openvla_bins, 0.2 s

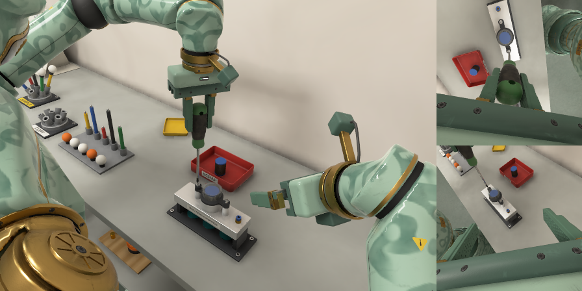R 116 73 512, -31 13 94, 93 -18 33, 110. L -41 -47 643, -5 82 57, -91 19 -36, 32. Base. Camera 614, 5 -82 -57

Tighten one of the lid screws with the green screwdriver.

128 128 128 128 128 128 255 128 128 128 134 58 79 50 128 128 128
